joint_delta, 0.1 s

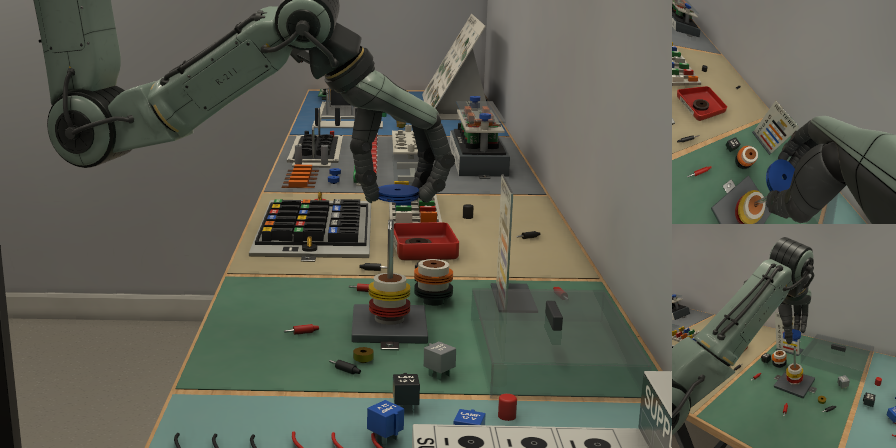R joints 24 -1 124 21 -91 -30, 508 -92 193, 1 0 -100, 98 21 1, 47, tips 19 24 149, 27 89 150, 5 90 150, -16 84 146. Torso joints 821. Camera 321 -1326 515, 8 95 -29, 100 -9 0

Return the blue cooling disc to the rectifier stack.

R529490480521507448485t501517497i500488498m500493498
